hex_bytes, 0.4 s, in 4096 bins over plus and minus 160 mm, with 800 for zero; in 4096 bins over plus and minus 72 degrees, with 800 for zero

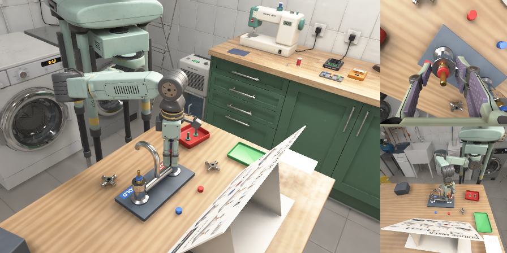R -25 596 708, 0 100 -1, -1 -1 -100, 47. Base. Camera 681, 3 56 83, 100 -6 0

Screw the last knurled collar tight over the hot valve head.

82083B7FF80A7FA2879B6800800800
